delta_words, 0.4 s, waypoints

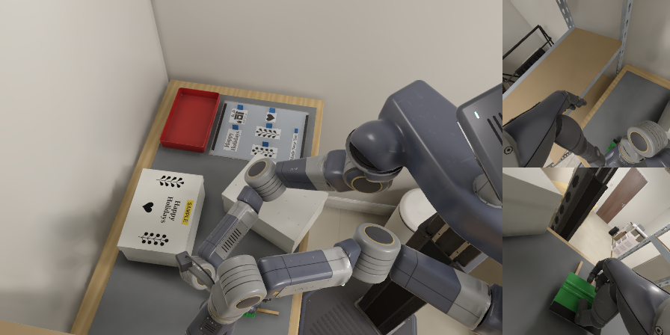R 8 1174 328, 9 100 -2, 98 -9 -17, 20, tips 16 22 107, 17 70 108, 6 45 63, -10 42 56, -22 41 52. L -85 881 208, 1 92 38, 54 -32 78, 96, tips 15 12 123, 21 -101 126, 4 -106 125, -13 -107 122, -28 -104 102. Base. Camera 1209, 1 84 55, 100 -1 0

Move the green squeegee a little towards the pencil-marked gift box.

R down 2 tipaway 0 close 15t500508496i501491496m500500500r500500500l500501499 L right 0t500500500i500496498
